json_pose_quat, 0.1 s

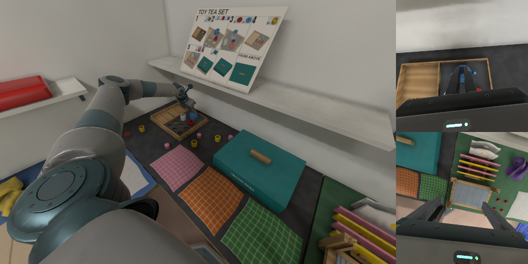R 410 -323 1147, 0 0 -100, 0 -100 0, 128. L 765 599 837, 55 0 -84, 0 -100 0, 13. Base. Head 38 42. Camera 120 52 1390, 58 46 -67, 62 -79 0
{"right": {"position": [0.410, -0.323, 1.147], "rotation": [0.000, -1.000, 0.000, 0.001], "gripper": 0.128}, "left": {"position": [0.765, 0.599, 0.837], "rotation": [0.001, 0.958, -0.001, 0.285], "gripper": 0.013}, "base": [0.000, 0.000, 0.000], "head": [0.663, 0.733]}

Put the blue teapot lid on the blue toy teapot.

{"left": {"position": [0.764, 0.599, 0.836], "rotation": [0.000, 0.959, -0.001, 0.284], "gripper": 0.026}, "head": [0.661, 0.733]}
